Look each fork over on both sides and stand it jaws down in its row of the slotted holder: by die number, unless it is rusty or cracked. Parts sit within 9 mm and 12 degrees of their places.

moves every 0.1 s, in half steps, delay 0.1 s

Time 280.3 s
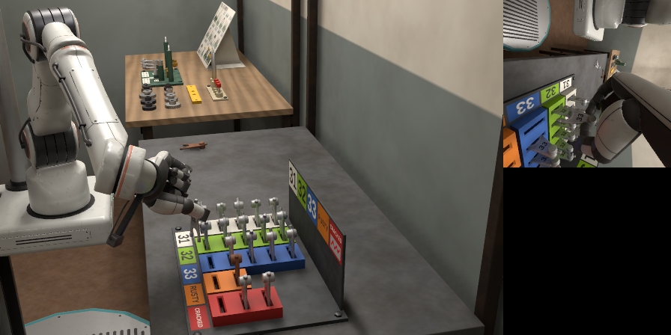C523 R469635520573557537451507587007t525545654i526584656m509564589r485561580l469559573e397548553

R531520461527544493500
R524520469521532494500
R513516481513520495500
R507508493505510497500
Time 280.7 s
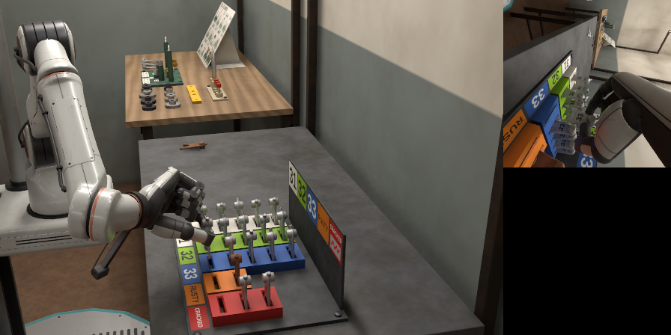C523 R476639511584548525477491597008t525545654i526584656m509564589r486561580l469559572e396553545

R502504502500504498500
hold
hold
hold
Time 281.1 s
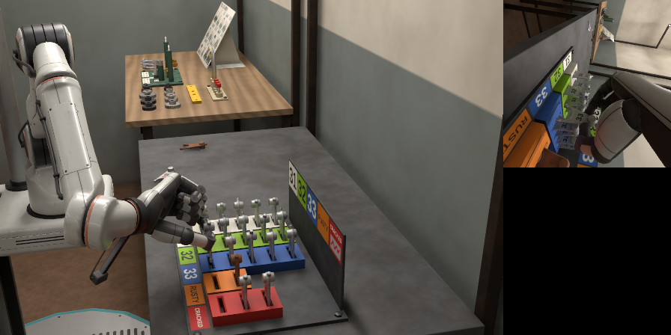C523 R476640510585547522480490597008t525545654i526584656m509564589r486561580l469559572e395554544

hold
R499498504
R499498506
hold
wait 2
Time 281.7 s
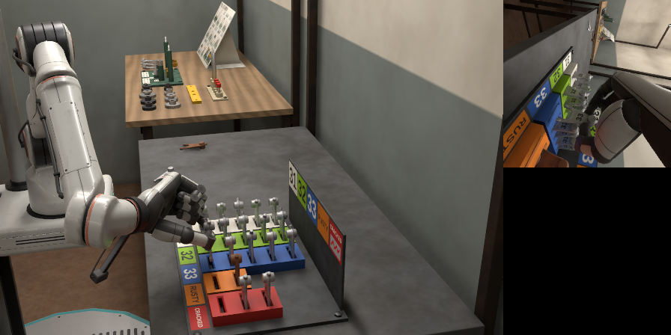C523 R476640511585547522480491597008t525545654i526584656m509564589r486561580l469559572e395553544

R498500500498502500500
R500500500496502499500
R500502500494502499500
R500506500
R500508502
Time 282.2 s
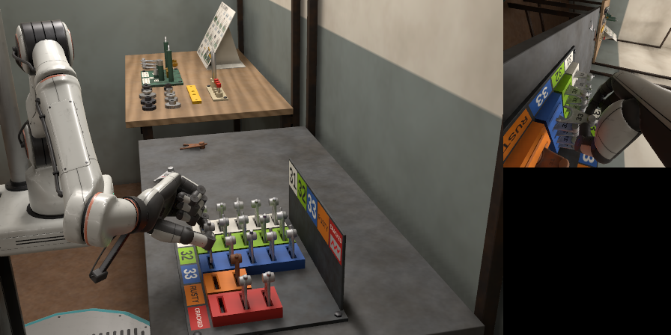C523 R477641510586547520481493598008t525545654i526584656m509564589r486561580l469559572e395553545

R500510502
R498510502
R498510502
R498510502
